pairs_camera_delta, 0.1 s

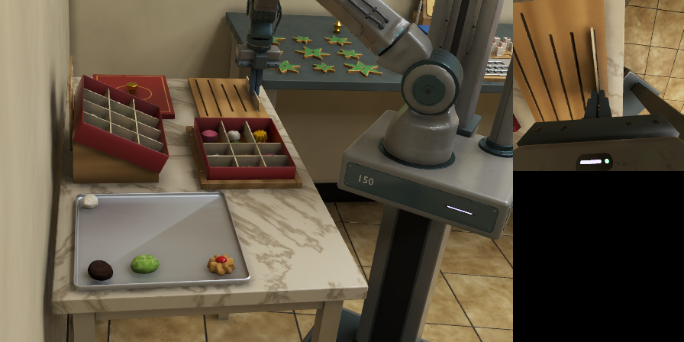R -6 -216 1945, -10 88 47, 98 -1 22, 2. Base. Camera 755, 10 -88 -47

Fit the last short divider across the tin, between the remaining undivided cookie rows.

position x=+2 y=-19 z=-14 rotation rx=+0.2 ry=-1.3 rz=-0.7 grip=-2
